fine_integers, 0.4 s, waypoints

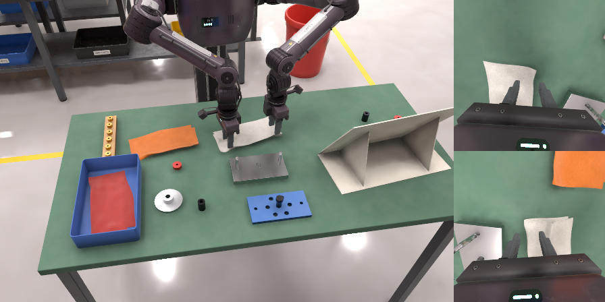R 468 -41 909, 0 0 -100, -99 -14 0, 40. L 436 145 909, 0 1 -100, 99 14 0, 40. Base. Camera 1443 -240 1872, -69 14 -72, 21 98 -1
46779,-4091,90872,23679,-20634,6,3987,43575,14547,90865,-20564,-23656,-75,4035,0,0,0

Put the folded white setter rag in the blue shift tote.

46753,-4098,87532,23692,-20657,21,3987,43471,14452,87485,-20586,-23671,-80,4035,-1,7,4
